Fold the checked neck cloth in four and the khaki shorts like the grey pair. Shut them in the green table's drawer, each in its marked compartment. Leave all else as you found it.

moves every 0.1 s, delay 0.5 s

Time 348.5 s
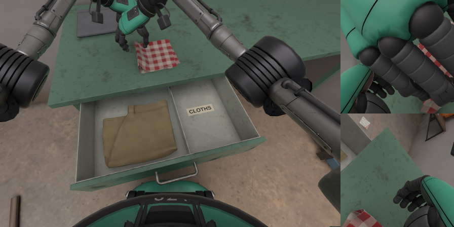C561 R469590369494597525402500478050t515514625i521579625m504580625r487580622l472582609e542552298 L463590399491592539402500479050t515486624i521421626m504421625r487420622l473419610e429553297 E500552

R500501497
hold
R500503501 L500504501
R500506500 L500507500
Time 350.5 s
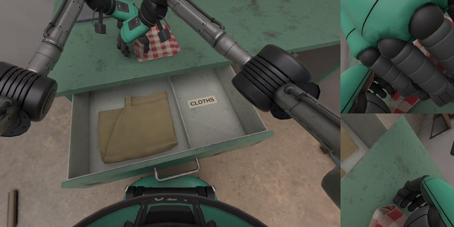C563 R469601364495597525402500478050t515514625i521579625m504580625r487580622l472582609e546557296 L463601395491591539402500478050t515486624i521421626m504421625r487420622l473419610e429562292 E500552

Rt500505500i500494500m500495500r500495500l500495500 Lt500496500i500506500m500505500r500506500l500503500
Rt500505500i500494500m500495500r500495500l500495500 Lt500496500i500506500m500505500r500506500l500503500
Rt500505500i500494500m500495500r500494500l500495500 Li500506500m500505500r500506500l500503500
Rt500505500i500493500m500495500r500494500l500495500 Lt500496500i500506500m500505500r500506500l500504500
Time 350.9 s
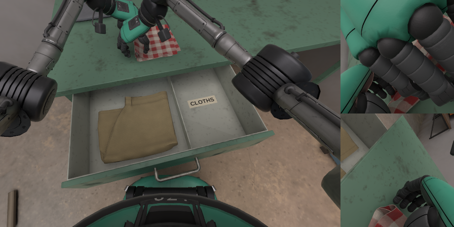C563 R469600364494597525402500478046t515516625i521578626m504577625r487578622l472580609e546557296 L463601395491591540402500478046t515483624i521423626m504423625r487422622l473420610e429562292 E500552

Rt500505500i500494500m500495500r500494500l500495500 Lt500496500i500506500m500505500r500506500
Rt500505500i500494500m500495500r500494500l500495500 Lt500496500i500506500m500505500r500506500l500504500
Rt500506500i500493500m500495500r500494500l500495500 Lt500496500i500507500m500505500r500506500l500504500
Rt500506500i500493500m500495500r500494500l500495500 Lt500496500i500507500m500505500r500506500l500504500
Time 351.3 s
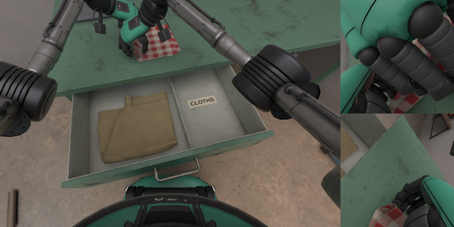C563 R469600364494597525402500478033t515522625i521570626m504571625r487571622l472573609e546557296 L463601395491591540402500478033t515478624i521430626m504429625r487429622l473424610e429562292 E500552

Rt500506500i500493500m500494500r500494500l501495500 Lt500495500i500507500m500505500r500506500l500505500
Rt500506500i500493500m500494500r500494500l501495500 Lt500495500i500507500m500506500r500506500l500505500
Rt500506499i500493499m500494499r500494500l500495500 Lt500495500i500507499m500506500r500506500l500506500
Rt500506499i500492498m500494499r500494500l500495500 Lt500495500i500508498m500506500r500506499l500506500
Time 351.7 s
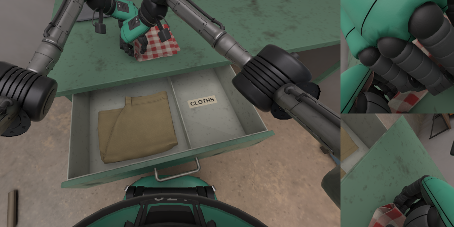C563 R469600364494597525402500478020t515528625i521562626m504565626r487564622l472567609e546557296 L463601395491591540402500478022t515474624i521438626m504436626r487437622l473428610e429562292 E500552

Rt500506500m500495500r500494499l500495500 Lt500495500m500506500r500506499l500506500
Rm500496501r500494499l500495500 Lt500494500m500506500r500506500l500506500
Rt500502499m500495500l500495500 Lt499493499m500506499l500506500
Rm500494499r500497500l500495500 Lt499492499m500505499l500506500
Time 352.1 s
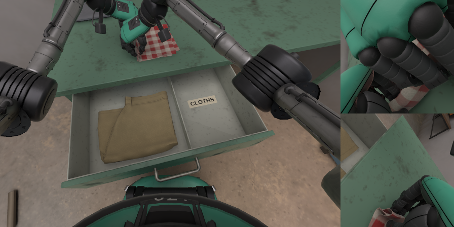C563 R469600364494597525402500478006t515535625i521554627m504557626r487556622l473560609e546557296 L463601395491591540402500478009t515468624i521446626m504443626r487444622l472434610e429562292 E500552

Rt501515495i499493497m500497497l500496500 Lt500487496i499506498m500504498l501508500
Rt503528490i498487495m500495496 Lt502475490i498513495m501507496
Rt504538483i498482492m501492495 Lt504464483i497520491m501510494
Rt505537482i498480490 Lt504464482i498521490m501510494
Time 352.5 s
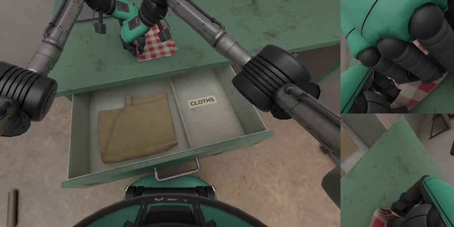C563 R469600364494597525402500478001t515536626i521552626m504553626r487550622l472555609e546557296 L463601395491591540402500478001t516465625i521450625m504449626r487451622l472441610e429562292 E500552

hold
hold
Ri496479491m500489494
hold
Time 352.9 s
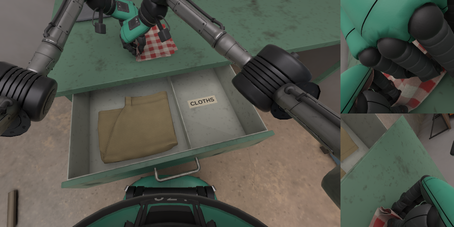C563 R469600364494597525402500478000t514538625i520552626m504552625r487547622l472549609e546557296 L463601395491591539402500478000t515464625i520449626m504451626r487453622l473451610e429562292 E500552

hold
Rm501488494
hold
hold
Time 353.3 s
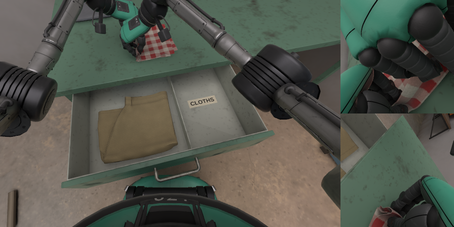C563 R469600364494597525402500478000t516539625i523553626m505553627r487548622l472549609e546557296 L463601395491591539402500478000t516463625i522449626m503451626r487453622l473451610e429562292 E500552

hold
R501496500500500499500 L500496500
R502491500500500498500e502492503 L501491500500500499500
R503485500500500497500e505487505 L503485501501500498500
R505480500501500497500e506486506 L505480501501500496500
R507476501501500496500e505487505 L507476501501500495500
R509473501501500495500 L509472501501500495500
R511473501 L511473501
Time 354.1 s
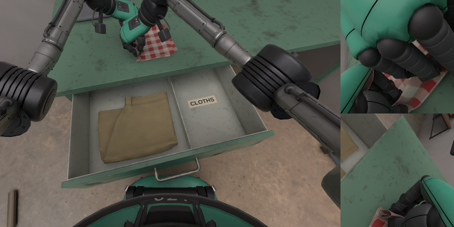C563 R470600364495597525402500478000t515539625i523552626m504553626r487548622l472549609e546557296 L463600395491591539403500478000t516463625i522449626m503451626r487453622l473451610e429562292 E500552

R512472502501500498500 L513472502500500498500
R515473502 L515473502
R516473502 L516474502
R519474502 L518474502
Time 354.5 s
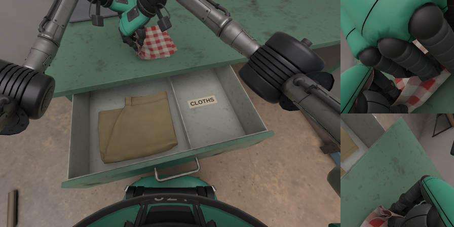C563 R472593365499597526403505478000t515540625i523552626m504553626r487548622l472549609e548551298 L465593395496591540403505478000t516463625i522449626m503451626r487453622l473451610e428561293 E500552

R519475502 L520475502
R520476502499500500500 L520477502
R520478501 L521479502500500501500
R522479500499500501500 L521480501
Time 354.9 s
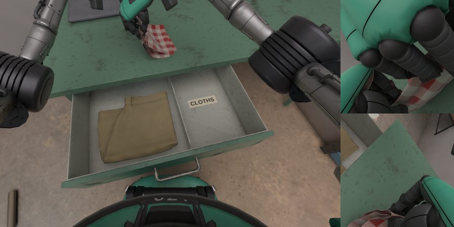C563 R477581366503596527403509478000t515540625i523552626m504553626r487547622l472549609e551547299 L470582396499591541403508478000t516463625i522449626m503451626r487453622l473451610e430557295 E500552

R522481498499500502500 L522480499500500502500
R523482497499500503500 L523481497500500503500
R524482495499500503500e523498497 L525482495500500503500
R525483493499500503500 L525484493499500503500
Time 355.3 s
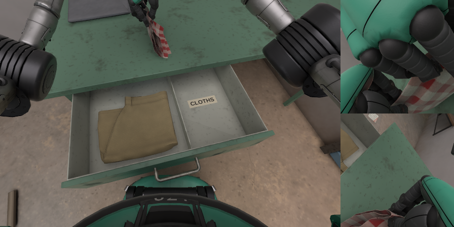C563 R484571367502596527403509478000t515540625i523552626m504553626r487547622l472549609e556543300 L478572397499591541403508478000t516463625i522449626m503451626r487453622l473451610e435551298 E500552

R526484492499500502500 L525484492499500503500
R524487492499500502500 L524486492500500503500
R521490493499500502500 L521490493500500502500
R515493494 L515493495
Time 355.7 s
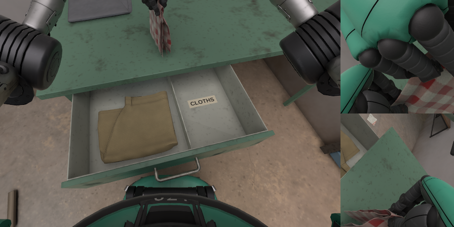C563 R493563366500597526403506478000t515540625i523552626m504553626r487547622l472549609e563542300 L487563397496591540403505478000t516463625i522449626m503451626r487453622l473451610e440545300 E500552

R510495496500500501500 L510495496500500501500
R505497498 L505497497
R502498499
L500500500
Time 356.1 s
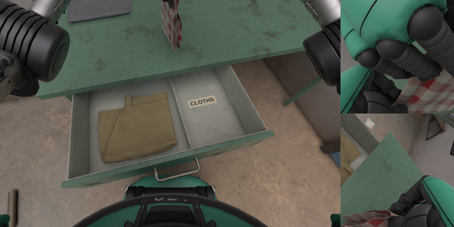C563 R502558364497597525403502478000t515540625i523552626m504553626r487547622l472549609e572542298 L496558394492592539403502477000t516463625i522449626m503451626r487453622l473451610e446541301 E500552

hold
hold
hold
hold
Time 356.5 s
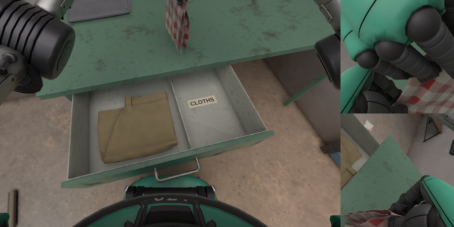C563 R508555362494597525403500478000t515540625i523552626m504553626r487547622l472549609e576543297 L502555392490591540403500477000t516463625i522449626m503451626r487453622l473451610e448540301 E500552

hold
hold
hold
hold
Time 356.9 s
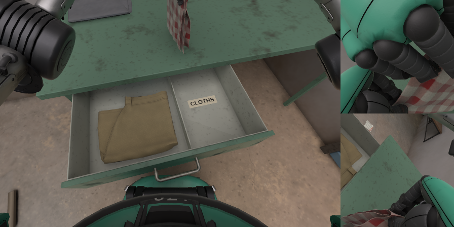C563 R508555362495597525403500478000t515540625i523552626m504553626r487547622l472549609e576543297 L502555392490591540403500477000t516463625i522449626m503451626r487453622l473451610e448540301 E500552

hold
hold
hold
R500500499
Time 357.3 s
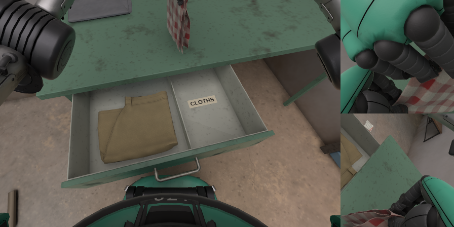C563 R508555362495597525403500478000t515540625i523552626m504553626r487547622l472549609e576543297 L502555392491591540403500477000t516463625i522449626m503451626r487453622l473451610e448540301 E500552

hold
hold
hold
hold
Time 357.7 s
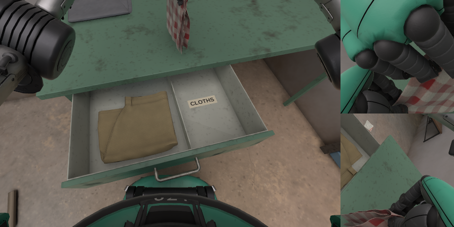C563 R508555362495597525403500478000t515540625i523552626m504553626r487547622l472549609e576543297 L502555392491591540403500477000t516463625i522449626m503451626r487453622l473451610e448540301 E500552

hold
R503499498 L502499498
R506499496 L505499496
R509498494 L509499494
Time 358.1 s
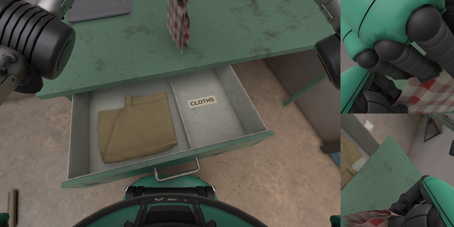C563 R508555362495597525403500478000t515540625i523552626m504553626r487547622l472549609e576543297 L502555392490591540403500477000t516463625i522449626m503451626r487453622l473451610e448540301 E500552

R511498492 L512499492
R514498490 L515498490
R517498488 L517498488
R520498486 L520498486
R522498484 L522498484
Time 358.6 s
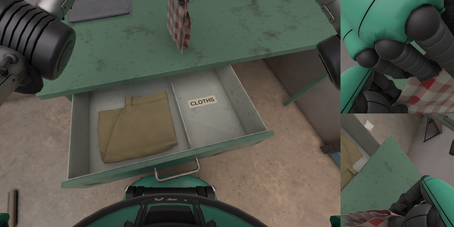C563 R510555361495597525403500478000t515539625i523552626m504553626r487547622l472549609e577543297 L503555391490591540403500477000t516463625i522449626m503451626r487453622l473451610e449540301 E500552

R523498482 L523499482499500500500
R524499481 L523499481
R524499480 L523499481
R523499480499499500500e524502484 L523498480e501501500
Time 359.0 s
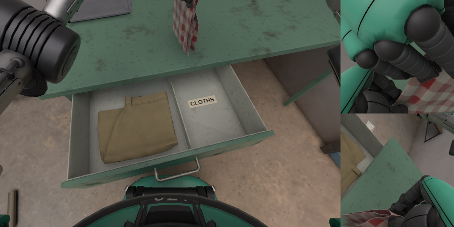C563 R515554357495597525402500478000t515540625i523552626m504553626r487547622l472549609e583545294 L508555388491591540403500477000t516463625i522449626m503451626r487453622l473451610e450542300 E500552

R522499479 L523499479e498497501
R522499479 L521499479e499499500
R522499477 L521499477e501501499
R522500476 L522500475e499499500
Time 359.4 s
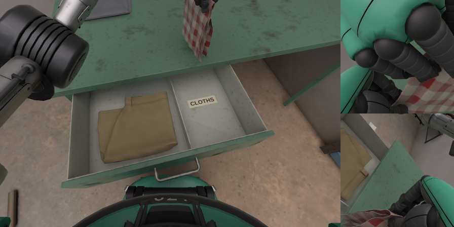C563 R524554350494597525402500478000t515540625i523552626m504553626r487547622l472549609e592548289 L518554381490592539403500477000t516463625i522449626m503451626r487453622l473451610e452545300 E500552

R522500473 L522501473e500499500
R521500471 L521501472
R521500470 L520500470e503502499
R521501470 L520501470e501496501
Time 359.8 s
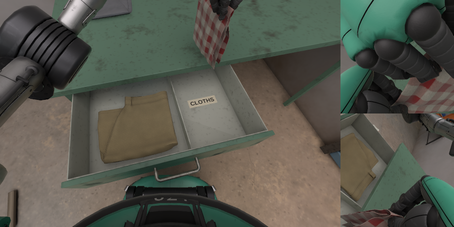C563 R534553342494597525403500477000t515540625i523552626m504553626r487547622l472549609e601549282 L527554372490591539403499477000t516463625i522449626m503451626r487453622l473451610e453545300 E500552

R520502471 L520501471e502495501
R520502472 L520502472e503494501
R519502474 L519503474e503491502
R518502477 L517502477e503487502
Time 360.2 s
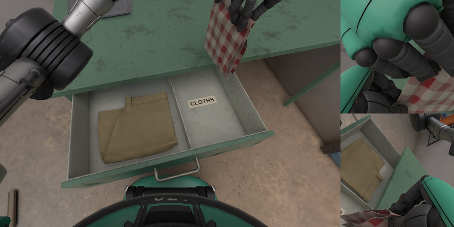C563 R543554331494597525403500477000t515540625i523552626m504553626r487547622l472549609e611550273 L536554362491591539403500477000t516463625i522449626m503451626r487453622l473451610e453545299 E500552

R516503482 L516503482e504486502
R515504486 L515504486e505486501
R514508491 L514509491e505488501
R514513494 L513513494e505489501
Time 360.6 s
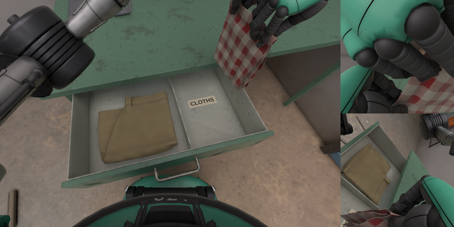C563 R551554320494597525403500477000t515540625i523552626m504553626r487547622l472549609e620548259 L544555350491591539403500477000t516463625i522449626m503451626r487453622l473451610e454544300 E500552

R513523497 L512523496e503491501
R512530498 L512530497500500500500e502492500
R510533499 L509533499e503495500
R508532499 L507532500e504503500
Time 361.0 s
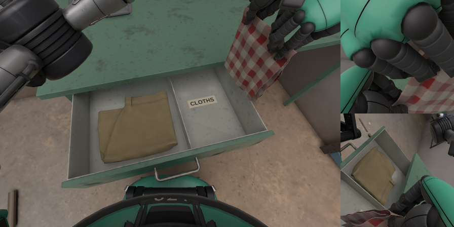C563 R558556312494597525403500477000t515540625i523552626m504553626r487547622l472549609e626541246 L551556342491591540403500477000t516463625i522449626m503451626r487453622l473451610e455538301 E500552

R506531500 L505531500
R504529500 L504530500
R503528500 L503528500
R503527500 L502527500
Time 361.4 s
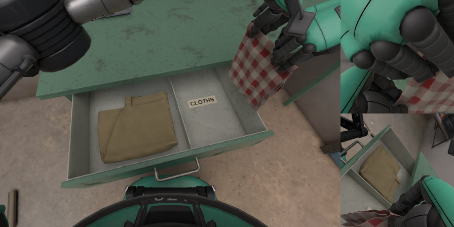C563 R563564310494597524403500477000t515540625i523552626m504553626r487547622l472549609e629531236 L557565340490591539403500477000t516463625i522449626m503451626r487453622l473451610e456534301 E500552

R502524500 L502524500
R501521500 L501521501
R501518500 L501518500
R501515500 L500515500
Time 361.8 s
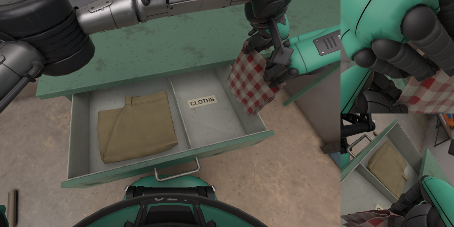C563 R566577310494597524403500477000t515540625i523552626m504553626r487547622l472549609e629526233 L559578340490591539403500477000t516463625i522449626m503451626r487453622l473451610e458537300 E500552

R500511500 L500511500
R500508500 L500508500
L500504500
hold
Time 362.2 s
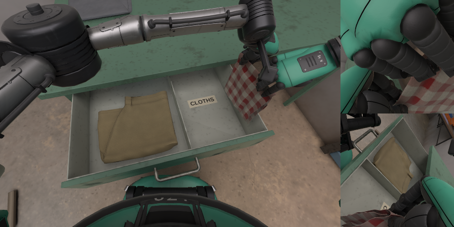C563 R567587310494597524403500477000t515540625i523552626m504553626r487547622l472549609e629527234 L560588340491591539403500477000t516463625i522449626m503451626r487453622l473451610e458543299 E500552

L499500500
hold
hold
hold
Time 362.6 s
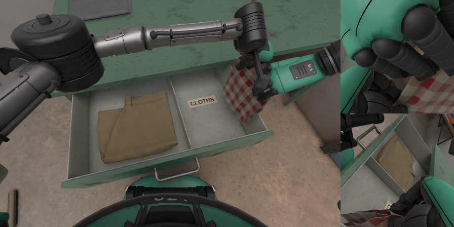C563 R567593310494597524403500477000t515540625i523552626m504553626r487547622l472549609e629529234 L560593340491591540403500478000t516463625i522449626m503451626r487453622l473451610e459545299 E500552

hold
hold
hold
R500503500 L500502500
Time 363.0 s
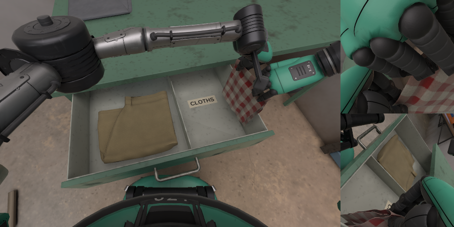C563 R567593310494597524403500477000t515540625i523552626m504553626r487547622l472549609e629530234 L560594340491591540403500477000t516463625i522449626m503451626r487453622l473451610e459545299 E500552

R500506500 L501506500
R500510500 L501510500
R501513500 L500513500e501503499
R500517499501500499500 L499517499500500499500e499505499
R498520499501500497500 L498519499500499497500
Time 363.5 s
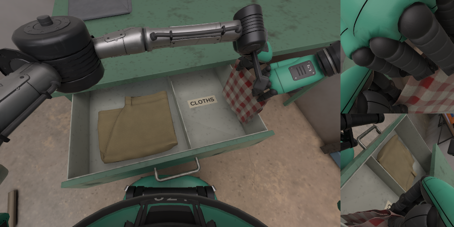C563 R567593310494597524403500477000t515540625i523552626m504553626r487547622l472549609e629530234 L560594340491591540403500477000t516463625i522449626m503451626r487453622l473451610e459545299 E500552

R494521498501500496500 L494521498501500496500
R491520498501500495500 L491521498501500495500
R487519496502500494500 L487519497501500494500
R485518496502500494500 L485518496501500494500
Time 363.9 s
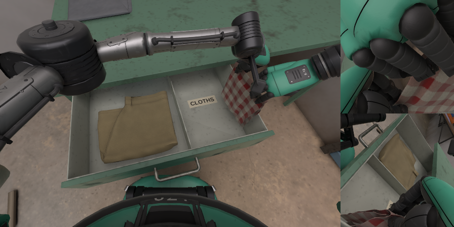C563 R567597310494597524403500477000t515540625i523552626m504553626r487547622l472549609e629532235 L560598340490591539403500477000t516463625i522449626m503451626r487453622l473451610e459547298 E500552

R483516496502500494500 L483517496502500494500
R482515495501500494500 L482516496502500494500
R482515495501500494500 L482515496501500494500
R482515495502500494500 L482515496501500494500
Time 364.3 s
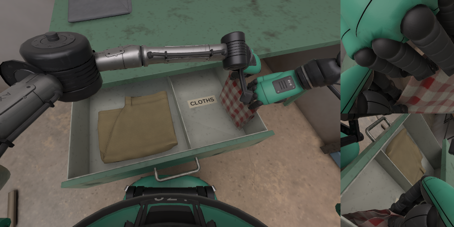C563 R566605310499597526403505477000t515540625i523552626m504553626r487547622l472549609e629537236 L558606340495591540403505477000t516463625i522449626m503451626r487453622l473451610e455552298 E500552

R482515495502500495500 L482515495501500495500
R481514495501500495500 L481514495501500495500
R481513496501500495500 L481514496501499495500e478511490
R481513496501500495500 L481514496501500495500
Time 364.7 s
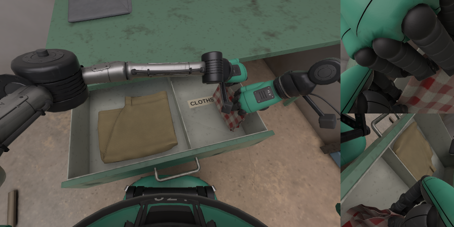C563 R559613308507596528404514477000t515540625i523552626m504553626r487547622l472549609e627546238 L552613338503591542404514477000t516463625i522449626m503451626r487453622l473451610e446559296 E500552

R481513495501500495500 L481514495501500495500
R480513494502500495500 L481513496501500495500
R480513495502500496500 L481513496502500495500
R481512495501500496500 L480512496502500496500
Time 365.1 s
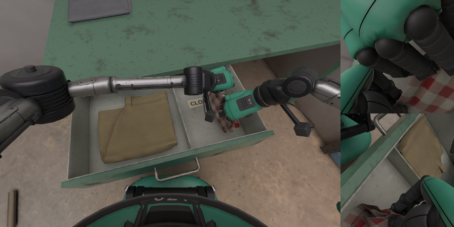C563 R553618306514595529405521478000t515540625i523552626m504553626r487547622l472549609e624555241 L546619337509590544405520478000t516463625i522449626m503451626r487453622l473451610e436565292 E500552

R481512495501500496500 L480512495501500496500
R482511495501500496500t505535483 L482510496501500496500
R484509496501500497500 L484510497
R486507496501500498500i496479490 L486507497500500498500
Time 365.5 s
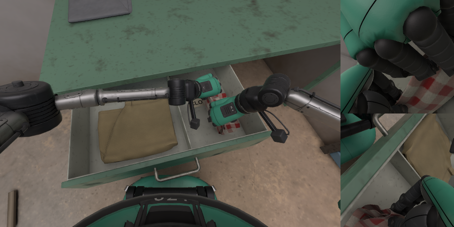C563 R546624305521593531407528478000t515540625i523552626m504553626r487547622l472549609e619564245 L538625335515588545406527478000t516463625i522449626m503451626r487453622l473451610e427570287 E500552

R490505497500500498500 L490505497500500498500
R493504498 L493504498
R496502499500500499500
L498501500500500499500
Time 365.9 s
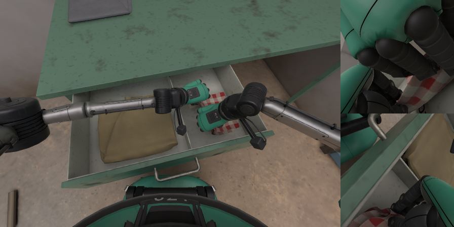C563 R537630303527591532409535479000t515540625i523552626m504553626r487547622l472549609e613572247 L530630333521586547408534479000t516463625i522449626m503451626r487453622l473451610e419575281 E500552

hold
R500499499
hold
hold
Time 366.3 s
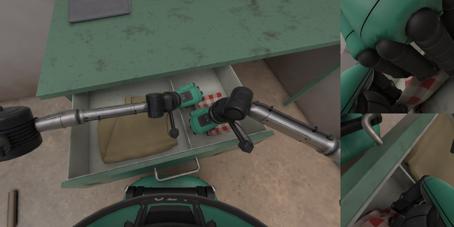C563 R533632302529590533410537479000t515541625i522553626m504553626r487547622l472549609e609576249 L525632332523585547409536479000t516463625i522449626m503451626r487453622l473451610e416576277 E500552

L501499501
hold
hold
hold
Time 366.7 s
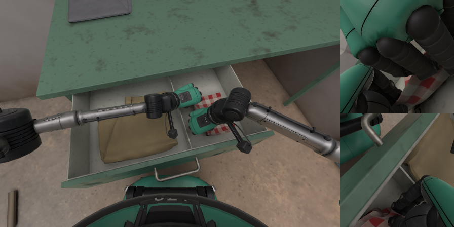C563 R532632302530590533410538479000t515541625i522553626m504553626r487547622l472549609e609577249 L525633332524585547410537479000t516463625i522449626m503451626r487453622l473451610e415577276 E500552

Rt504530486i497481492m500491495r500502500l500502500 Lt503469485i498517492m502507496r500498500l499498500
R499499500t502512494i498496497m500502497r500511501l499509501 L499499500t501486494i499503498m501496499r500493500l496490501
R499498499500500499500t501489499i499512499m500513499r500522502l499520501 L498499500501499499500t499507499i500487501m500487500r499483501l498481501
R498498499t501481500i499517499m501518500r500520500l500521500 L498498500t499515500i501485500m500484500r500481500l500481500
R498498500501500499500t501478501i500518499m501515500r501513499l501513499 L499499499500500499500t499519500i500481499m500487499r501487500
R498498500t500488501i500509500m500507500l501507499 L499498500t500511500i500489499m500489500r501492499l502494499
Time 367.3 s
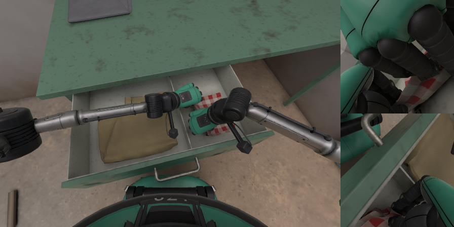C563 R532632301530590533410538479000t515541625i522553626m504553626r487547622l472549609e609577249 L525633332524585547410537479000t516463625i522449626m503451626r487453622l473451610e415577277 E500552

R499499500500500499500t500497500i500502500m500501500r500502499 L499499499500500499500t500503500r500494500l501496499
R499499500500500499500 L499498499
R499499500 L499498499501500499500m500499500r500498500
R498498499501500499500 L499498500501500499500
